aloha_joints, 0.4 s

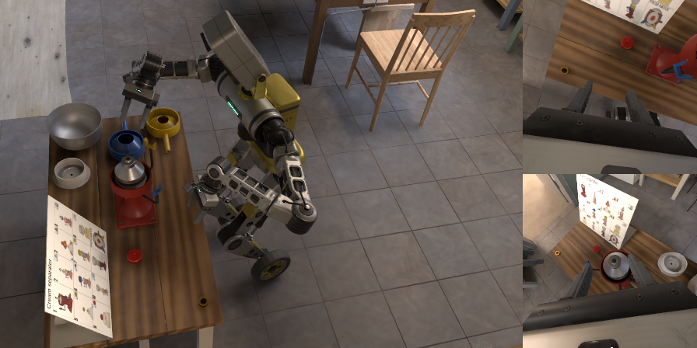R joints 78 32 -41 118 -110 100 36, 457 -78 427, 56 40 -73, 58 -82 -1, 63. L joints 81 74 -68 133 -100 87 49, 388 257 281, 38 -6 -92, -16 -99 0, 60. Torso joints 309. Base. Camera 802 1161 1643, -39 -53 -76, -86 50 9
[1.407, 1.292, -1.179, 2.329, -1.741, 1.514, 0.860, 0.55, 1.356, 0.560, -0.712, 2.057, -1.925, 1.737, 0.623, 0.58, 0.309, 0.000, 0.000, 0.000]

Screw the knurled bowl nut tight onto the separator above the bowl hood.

[1.300, 1.315, -1.325, 2.116, -1.804, 1.445, 0.880, 0.55, 1.356, 0.560, -0.713, 2.057, -1.926, 1.736, 0.623, 0.58, 0.310, 0.000, 0.000, 0.000]
